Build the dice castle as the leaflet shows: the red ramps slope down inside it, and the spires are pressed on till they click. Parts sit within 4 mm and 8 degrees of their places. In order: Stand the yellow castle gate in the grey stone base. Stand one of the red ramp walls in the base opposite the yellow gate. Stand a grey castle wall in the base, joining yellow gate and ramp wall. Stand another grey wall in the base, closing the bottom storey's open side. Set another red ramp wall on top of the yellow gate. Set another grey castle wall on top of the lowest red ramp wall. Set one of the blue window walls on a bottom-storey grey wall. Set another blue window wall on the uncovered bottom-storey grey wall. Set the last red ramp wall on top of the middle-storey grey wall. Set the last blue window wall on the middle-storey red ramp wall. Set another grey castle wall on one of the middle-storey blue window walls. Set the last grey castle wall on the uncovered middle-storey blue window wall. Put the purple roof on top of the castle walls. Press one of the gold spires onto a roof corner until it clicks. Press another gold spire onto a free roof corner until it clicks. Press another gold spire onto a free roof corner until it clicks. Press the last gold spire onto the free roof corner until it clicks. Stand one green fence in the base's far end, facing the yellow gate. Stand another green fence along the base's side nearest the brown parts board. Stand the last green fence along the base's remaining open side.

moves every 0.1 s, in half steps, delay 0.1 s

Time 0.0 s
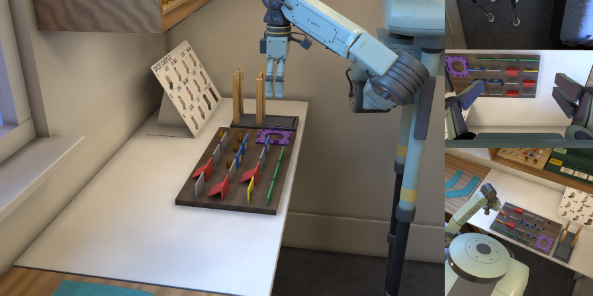C525 R533609577500600500478500403120e596588527

hold
B497497500
B489489500
B479480500
B471472500
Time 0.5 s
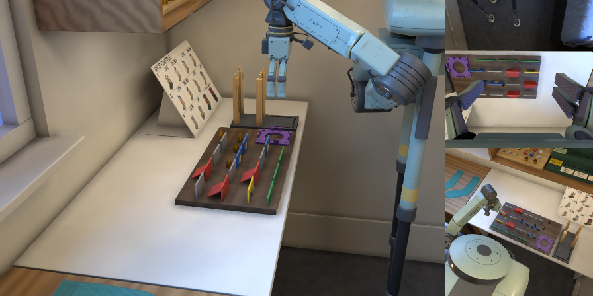C525 R536610579500600500478500403120e599588528

B467468500
B467467500
B472471500
B480479500
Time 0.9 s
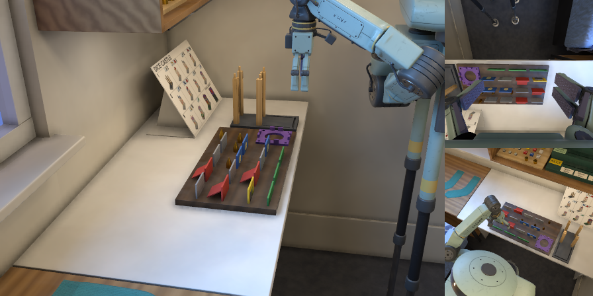C525 R553609589500600500478500403120e614588538

B490490500
hold
hold
hold
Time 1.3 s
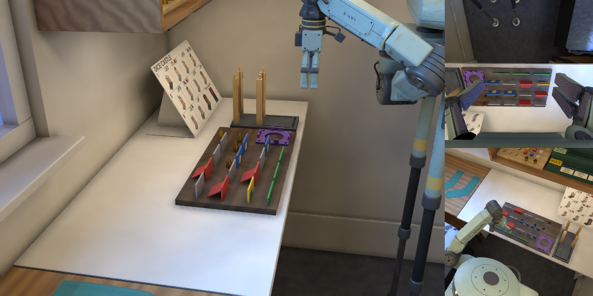C525 R557609592500600500478500403120e621588542

hold
hold
hold
R487516493500488500460
R475534486500474500460
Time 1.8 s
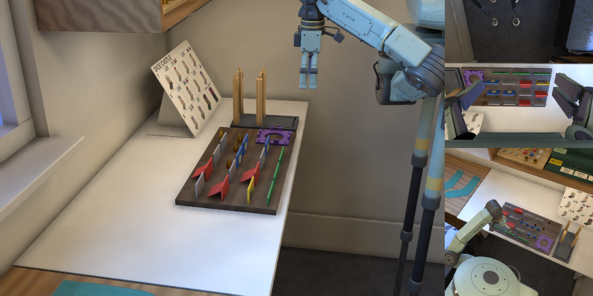C525 R557609592500600500478500403120e620588542

R467546479500466500460
R464550478500462500460
R464550478500460500460e502500499
R461550477500460500460e500498500
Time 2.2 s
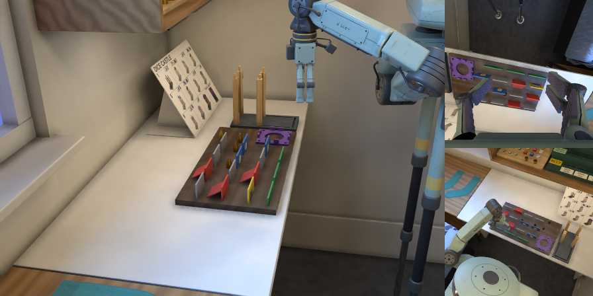C525 R551618588501600500500500400097e620589541

R461548477499460503460e496500500
R462546479499462503460e493504499
R464546478501462502460e489504501
R463548476500460500460
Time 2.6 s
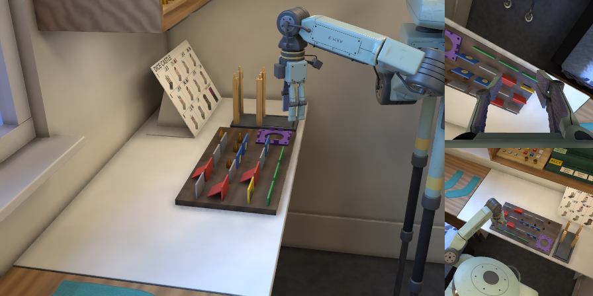C525 R542629584500600500530500404061e619589541

R463548476500460500463
R462546479498462501500
R462544479499462503500
R461546477499460503500
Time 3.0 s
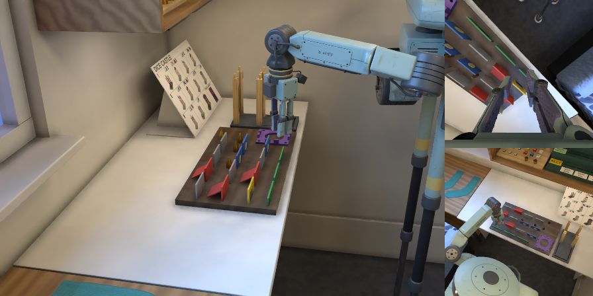C525 R534639579501600500556500417024e615591542

R463546476500460500500e473532491
R464546478500462500500e470540491
R464548478498462501500e475530495
R464548478498462501500
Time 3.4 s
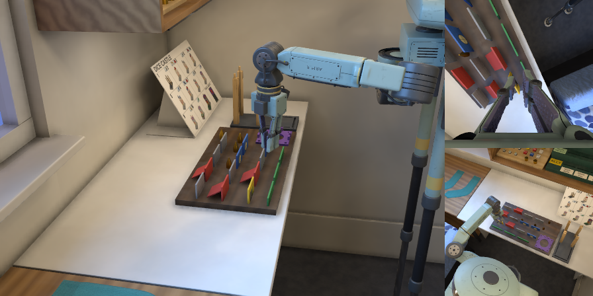C525 R526649574501600501578500437014e609596541

R462548479500460500500
R461548477501460502500
R467542479499464503500
R473534482498470501500
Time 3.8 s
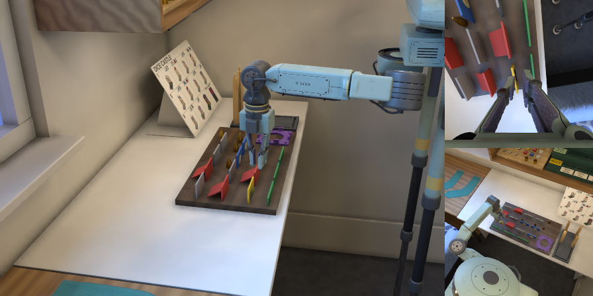C525 R518660569501600501593500462014e603600541

R482520491498482501500
R494508496
hold
hold
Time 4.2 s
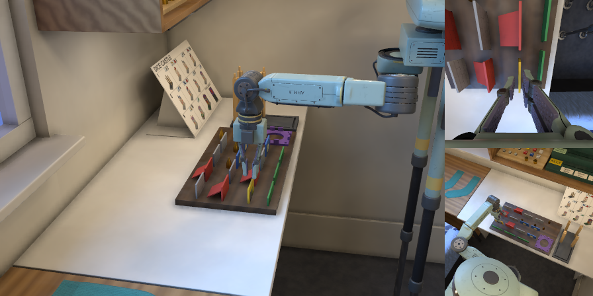C525 R514665567500600500597500476014e600602541

R500514500
R500530500
R502538499
R502534499
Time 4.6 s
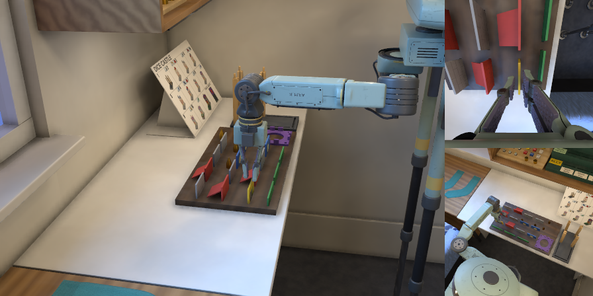C525 R514667567500600500597500476015e601604541

R502520499
R500508500
hold
R500500500500500500485
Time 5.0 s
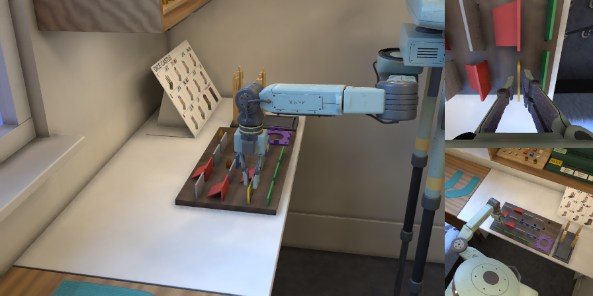C525 R514672567500600500597500476014e601606540

hold
hold
hold
hold
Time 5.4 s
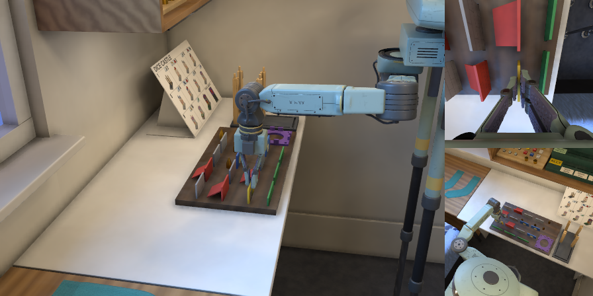C525 R514672567500600500597500476005e601606540

hold
hold
hold
R500496500
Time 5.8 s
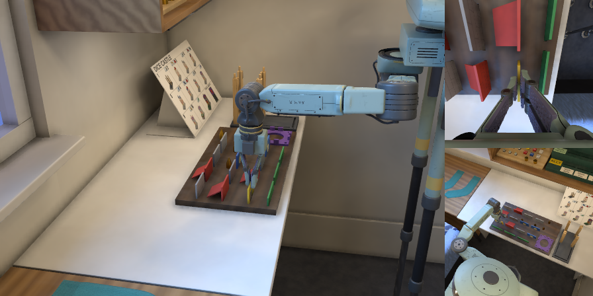C525 R514672567500600500597500476004e601606540

R500474500
R500450500503500501500
R502428508
R502420521
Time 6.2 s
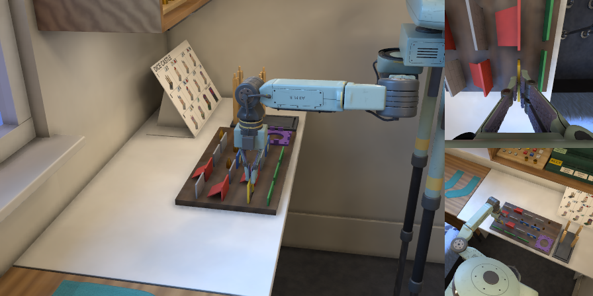C525 R514667567500600500597500476004e601603541

R504424552
R510438580501500497500
R512452597
R512458602502500499500e469496514
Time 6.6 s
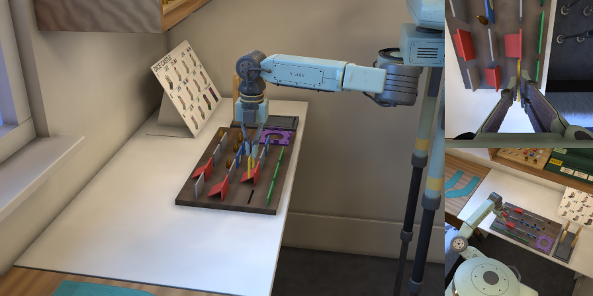C525 R516651577500600501597500476004e600595544

R513462604e464502514
R513464604504500498500
R511462605
R512462602e457486529
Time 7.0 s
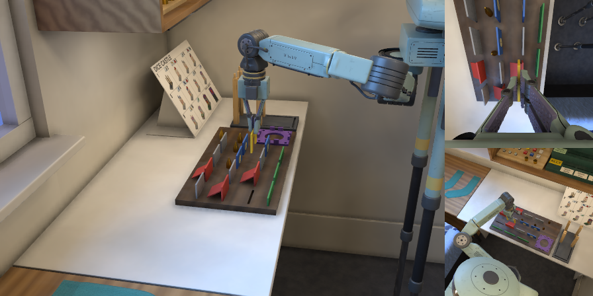C525 R519643599500600502597500476004e593593548

R512462602503500501500e449500528
R512462602e450492535
R511460600e454474546
R513460599502500499500e449484549
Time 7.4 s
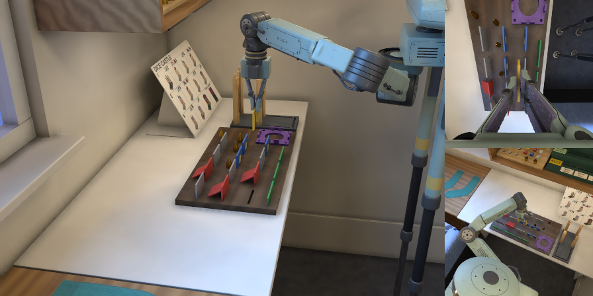C525 R521634621500600503597500476004e583590555

R513460599e442498550
R512460602504500498500
R511458605
R513458604e445492569
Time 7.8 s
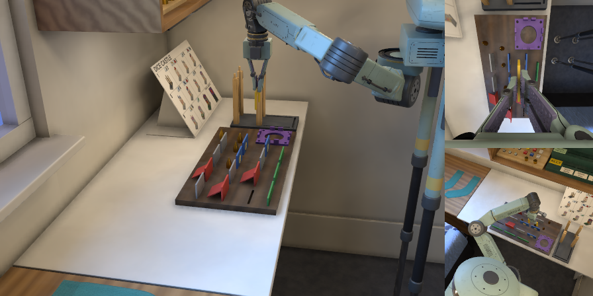C525 R524626642501600504597500476004e571587567

R513464604503498501500e446498570
R510472603
R514474605
R514478605503500501500e456502585
